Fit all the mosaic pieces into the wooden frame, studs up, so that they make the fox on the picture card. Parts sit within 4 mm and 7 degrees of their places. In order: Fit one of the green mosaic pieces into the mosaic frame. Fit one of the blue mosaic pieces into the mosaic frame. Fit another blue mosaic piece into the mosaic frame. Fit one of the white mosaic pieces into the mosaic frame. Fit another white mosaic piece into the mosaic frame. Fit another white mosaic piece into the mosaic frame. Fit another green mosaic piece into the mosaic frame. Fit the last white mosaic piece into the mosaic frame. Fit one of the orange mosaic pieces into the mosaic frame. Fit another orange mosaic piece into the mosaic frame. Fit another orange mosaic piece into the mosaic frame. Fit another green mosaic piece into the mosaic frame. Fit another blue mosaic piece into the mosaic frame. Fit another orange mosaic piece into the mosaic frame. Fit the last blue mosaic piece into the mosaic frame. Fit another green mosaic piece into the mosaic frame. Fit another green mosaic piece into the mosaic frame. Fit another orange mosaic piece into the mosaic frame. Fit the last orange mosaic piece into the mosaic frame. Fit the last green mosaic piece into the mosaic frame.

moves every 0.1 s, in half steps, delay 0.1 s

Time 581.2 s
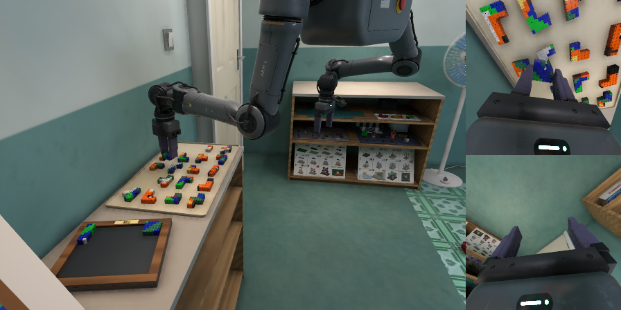C523 R605613583500600500428500431094e669533550 L441602485500600501575501434041e516555439

L468500386498530499500e515502483
L466500384500530500500
L467500383499530502500
L467500383499530502500
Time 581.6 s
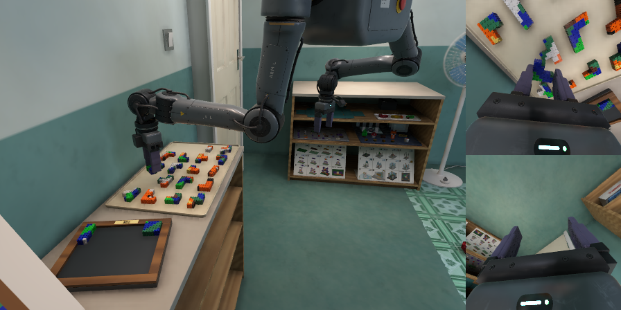C523 R605613583500600500428500431094e670533550 L433602459500600501557500418041e520556436

L466500384498530499500
L466500384498530499500
L466500384499530502500
L467500383499530502500
